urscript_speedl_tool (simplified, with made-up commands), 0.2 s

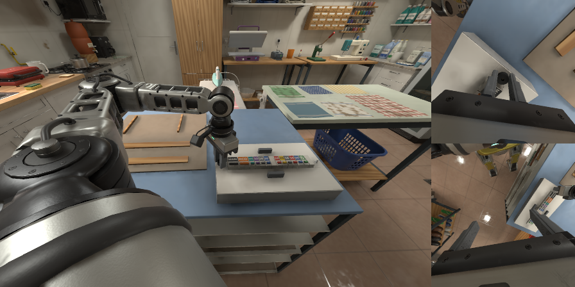R 206 -14 43, 0 100 0, -67 0 74, 110. L 15 350 336, 0 100 0, -51 0 86, 23. Base. Head 48 39. Camera 428, 0 63 78, 100 0 0

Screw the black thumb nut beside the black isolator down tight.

right: speedl(in_tool([0.000, 0.000, 0.000, 0.00, 0.00, 0.00]), a=5)
right: rq_move(0)
left: speedl(in_tool([0.000, 0.008, -0.001, 0.00, -0.01, 2.18]), a=5)
left: rq_move(208)
set_base([0.000, 0.000, 0.00])
set_head([0.00, 0.00])
